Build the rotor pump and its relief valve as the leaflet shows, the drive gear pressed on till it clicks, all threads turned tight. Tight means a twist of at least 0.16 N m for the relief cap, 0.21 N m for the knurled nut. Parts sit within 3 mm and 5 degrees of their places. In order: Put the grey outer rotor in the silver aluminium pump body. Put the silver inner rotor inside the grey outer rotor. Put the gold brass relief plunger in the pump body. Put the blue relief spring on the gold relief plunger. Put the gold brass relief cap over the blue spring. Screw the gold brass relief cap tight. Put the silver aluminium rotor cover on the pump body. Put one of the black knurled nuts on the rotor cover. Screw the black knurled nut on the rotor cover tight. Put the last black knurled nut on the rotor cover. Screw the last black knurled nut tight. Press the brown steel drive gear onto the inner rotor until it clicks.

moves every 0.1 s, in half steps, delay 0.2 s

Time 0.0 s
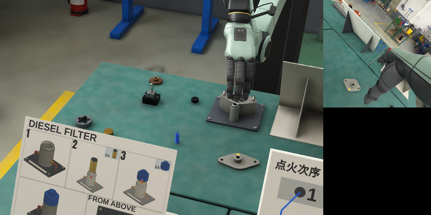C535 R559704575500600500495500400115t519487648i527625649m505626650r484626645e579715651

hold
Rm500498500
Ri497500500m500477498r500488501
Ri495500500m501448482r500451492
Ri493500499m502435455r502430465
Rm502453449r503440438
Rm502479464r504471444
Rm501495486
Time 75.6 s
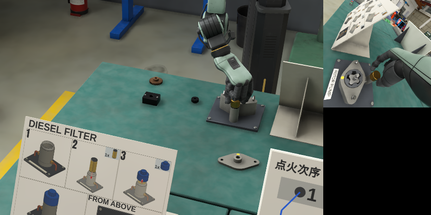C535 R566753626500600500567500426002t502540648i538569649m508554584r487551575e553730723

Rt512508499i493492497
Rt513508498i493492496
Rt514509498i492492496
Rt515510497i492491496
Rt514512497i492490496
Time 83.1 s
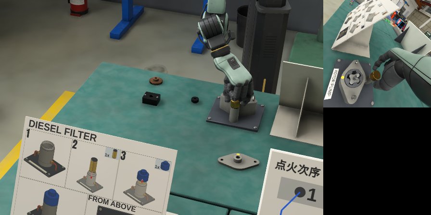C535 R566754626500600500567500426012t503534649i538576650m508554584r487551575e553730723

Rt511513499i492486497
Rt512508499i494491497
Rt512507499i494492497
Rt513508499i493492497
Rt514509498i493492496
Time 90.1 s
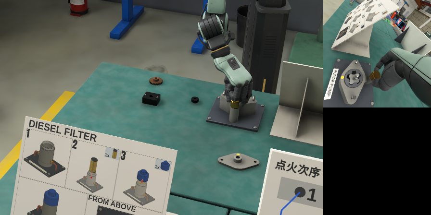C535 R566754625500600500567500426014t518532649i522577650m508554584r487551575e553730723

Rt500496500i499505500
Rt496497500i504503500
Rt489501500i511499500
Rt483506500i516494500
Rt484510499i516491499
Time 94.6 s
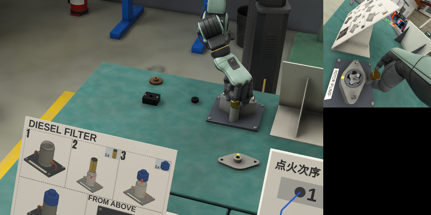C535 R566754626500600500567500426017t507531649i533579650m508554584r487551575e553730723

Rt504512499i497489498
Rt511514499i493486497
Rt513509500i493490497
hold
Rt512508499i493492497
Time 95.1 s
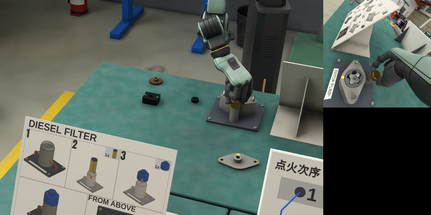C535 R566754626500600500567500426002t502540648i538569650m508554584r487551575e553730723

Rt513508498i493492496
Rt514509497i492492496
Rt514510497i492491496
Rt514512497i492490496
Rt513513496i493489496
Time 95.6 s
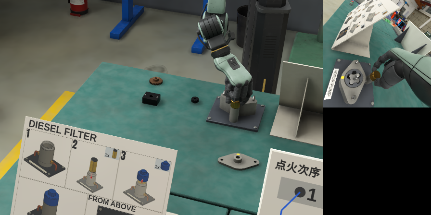C535 R566754626500600500567500426011t510534649i530575650m508554584r487551575e553730723

Rt512514496
Rt505500499i497501500
Rt502497500i499503500
Rt501496500i500505500
Rt498497500i503503500
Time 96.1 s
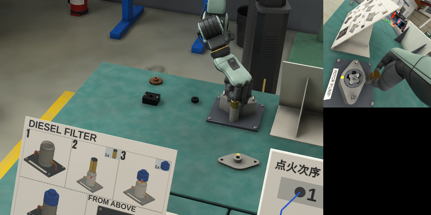C535 R566754626500600500567500426016t519531649i521579650m508554584r487551575e553730723

Rt490500500i509500500
Rt483505500i515495500
Rt482509500i516491500
Rt489510499i510491499
Rt500511499i501490498
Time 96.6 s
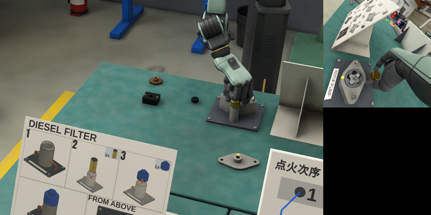C535 R566754626500600500567500426017t507531649i533579650m508554584r487551575e553730723

Rt509513499i494487497
Rt511513499i492487497
Rt512508500i494491498
Rt512508499i494492497
Rt513508498i493492496
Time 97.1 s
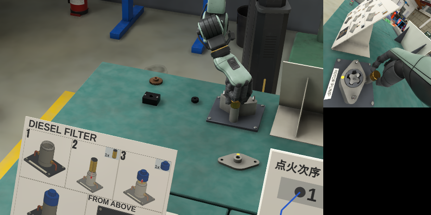C535 R566754626500600500567500426002t502540649i537569650m508554584r487551575e553730723

Rt514509498i493492496
Rt514510497i492492496
Rt514511497i492491496
Rt514512496i492489496
Rt513513496
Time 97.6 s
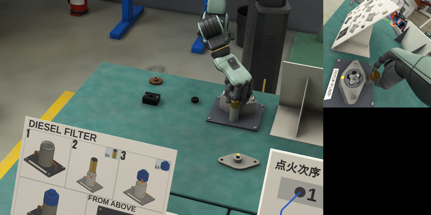C535 R566754626500600500567500426011t509535649i530575650m508554584r487551575e553730723

Ri497487496
Rt503499500i498502500
Rt501496500i499505500
Rt499496500i501505500
Rt494498500i507502500
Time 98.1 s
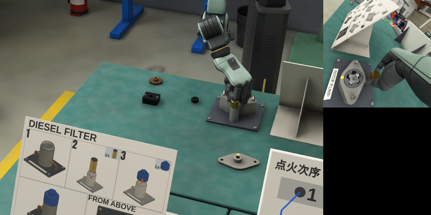C535 R566754626500600500567500426017t519531649i521580650m508554584r487551575e553730723

Rt486503500i514497500
Rt482508500i517492500
Rt486510499i513490499
R500500500t495511499i504490499
Rt506512499i496489498
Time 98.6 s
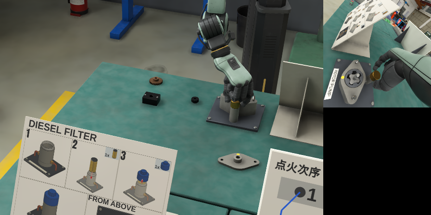C535 R566754626500600500567500426013t503533649i537577650m508554584r487551575e553730723

Rt511513499i492487497
Rt513509500i494491497
Rt512508500i494492497
Rt513508499i494492496
Rt513508498i493492496
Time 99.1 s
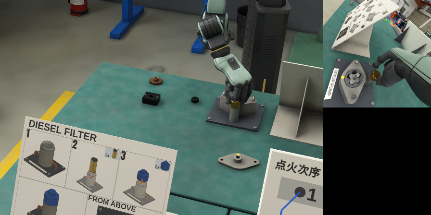C535 R566754626500600500567500426003t503540649i537569650m508554584r487551575e553730723

Rt514509497i492492496
Rt515510497i492491496
Rt514512497i492490496
Rt513513496i493488496
Rt511514496
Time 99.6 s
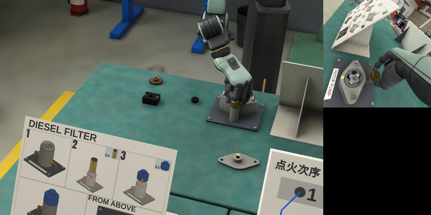C535 R566754626500600500567500426013t513533649i527576650m508554584r487551575e553730723

Rt505499499i497501500
Rt502497500i499504500
Rt501496500i500505500
Rt496497500i504503500
Rt489501500i511499500
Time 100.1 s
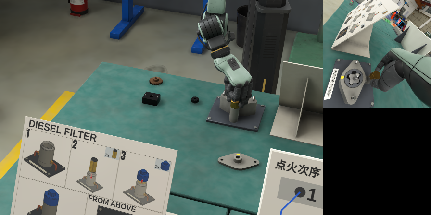C535 R566754626500600500567500426019t520530649i521581650m508554584r487551575e553730723

Rt482506500i516494500
Rt483510500i515491500
Rt491510499i508491499
Rt502512499i499489498
Rt510513499i493487497
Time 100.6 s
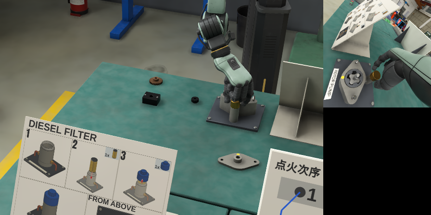C535 R566754626500600500567500426008t499537649i540574650m508554584r487551575e553730723

Rt511513499i492487497
Rt512508500i494491497
Rt513508499i494492496
Rt514508499i494492496
Rt514509498i493492496
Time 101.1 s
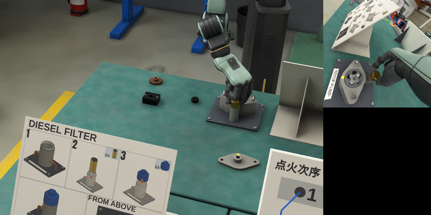C535 R566754626500600500567500426003t503539649i536570650m508554584r487551575e553730723

Rt514510497i492491496
Rt515511496i492490496
Rt514512496i493489496
Rt513514496i495488496
hold
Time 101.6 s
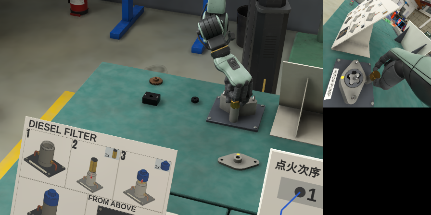C535 R566754626500600500567500426013t513533649i527576650m508554584r487551575e553730723

Rt503498500i498503500
Rt501495500i499505500
Rt498496500i501505500
Rt492499500i508501500
Rt485504500i515496500
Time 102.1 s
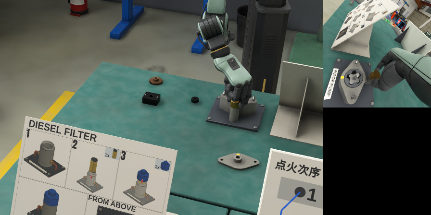C535 R566754626500600500567500426020t519529649i521582650m508554584r487551575e553730723

Rt482509500i517491500
Rt487510499i511491499
R500500500t497511499i502490499
Rt507513499i495488497
Rt511513499i492486497
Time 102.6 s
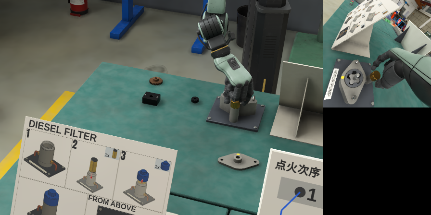C535 R566754626500600500567500426005t500539648i540572650m508554584r487551575e553730723

Rt512508500i494491498
Rt512508499i494492497
Rt513508499i494492496
Rt514508498i493492496
Rt514509497i492492496
